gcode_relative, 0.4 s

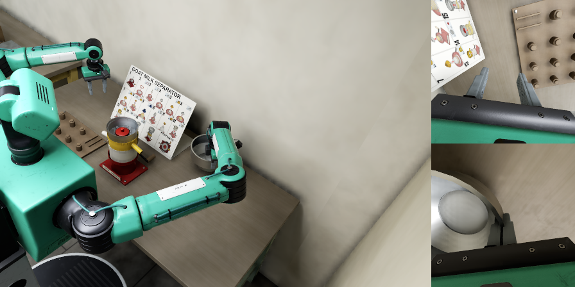R 707 -189 79, -1 -2 -100, -69 -72 2, 2. L 571 410 214, 0 0 -100, -93 37 0, 50. Base. Camera -201 -720 1171, 63 38 -67, 62 -77 15

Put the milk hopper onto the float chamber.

T1 G91 G1 X-35.2 Y16.9 Z95.4 A0.0 B0.0 C0.0 S0.0
T2 G91 G1 X-0.4 Y0.1 Z0.2
